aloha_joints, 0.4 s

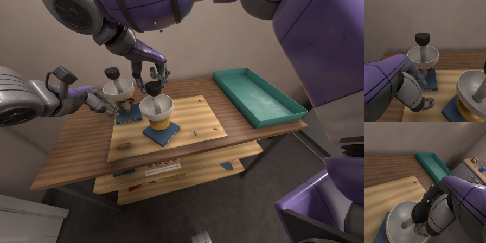R joints 151 15 -110 91 -85 107 -42, 527 -85 244, 0 1 -100, 32 -95 -1, 44, tips 15 16 124, 24 75 125, 7 76 125, -10 42 57. L joints 114 50 -80 120 -125 61 -87, 541 52 182, 6 -53 -85, -100 -10 0, 16, tips 15 -25 124, 15 -69 126, 7 -44 74, -10 -40 66. Torso joints 368. Base. Head -24 47. Camera 178 -32 447, 62 -27 -73, -40 -92 0
[1.982, 0.876, -1.391, 2.099, -2.178, 1.066, -1.517, 0.16, 0.015, -0.025, 0.124, 0.015, -0.069, 0.126, 0.007, -0.044, 0.074, -0.010, -0.040, 0.066, 2.636, 0.267, -1.917, 1.591, -1.482, 1.874, -0.734, 0.46, 0.015, 0.016, 0.124, 0.024, 0.075, 0.125, 0.007, 0.076, 0.125, -0.010, 0.042, 0.057, 0.368, 0.000, 0.000, 0.000, -0.413, 0.820]

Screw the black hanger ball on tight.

[1.981, 0.877, -1.391, 2.099, -2.177, 1.065, -1.518, 0.17, 0.015, -0.025, 0.124, 0.015, -0.068, 0.126, 0.007, -0.044, 0.073, -0.010, -0.041, 0.065, 2.630, 0.244, -1.920, 1.550, -1.459, 1.904, -0.700, 0.29, 0.017, 0.037, 0.121, 0.022, 0.066, 0.124, 0.006, 0.067, 0.123, -0.010, 0.042, 0.056, 0.368, 0.000, 0.000, 0.000, -0.412, 0.820]
